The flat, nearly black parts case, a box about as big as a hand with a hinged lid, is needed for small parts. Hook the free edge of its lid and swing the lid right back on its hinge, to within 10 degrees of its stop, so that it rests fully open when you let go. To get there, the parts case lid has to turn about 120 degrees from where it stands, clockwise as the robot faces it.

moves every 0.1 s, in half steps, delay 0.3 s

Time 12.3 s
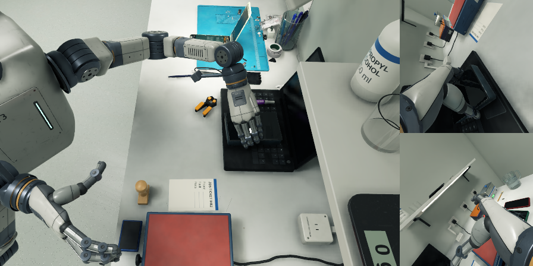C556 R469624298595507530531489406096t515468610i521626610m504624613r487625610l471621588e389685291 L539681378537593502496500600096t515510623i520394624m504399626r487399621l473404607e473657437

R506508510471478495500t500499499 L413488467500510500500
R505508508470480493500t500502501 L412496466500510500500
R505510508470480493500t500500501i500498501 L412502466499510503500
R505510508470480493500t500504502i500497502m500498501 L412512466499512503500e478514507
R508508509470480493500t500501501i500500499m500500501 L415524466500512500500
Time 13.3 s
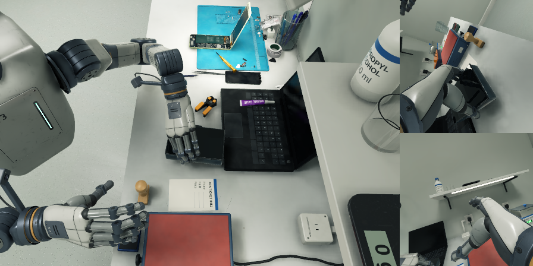C556 R472629303581522555556440442096t515475616i521618616m504619618r487619614l472616593e367673271 L498677362538593496512500599096t515511623i521394624m504399625r488399621l473404607e462665439

Li500515504m499511501r500509502
hold
L499506498
L498516497
L496522498t498464503r500508501
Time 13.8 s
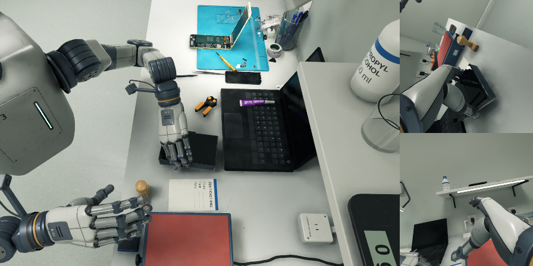C556 R472630304577527558558433453096t515475616i521618616m504619618r487619614l472616593e365666267 L493682361537593495512500599096t515510623i521394624m504399625r488399621l473404606e458668440

L496524498
L496520498
hold
R500502500 L498508501
hold
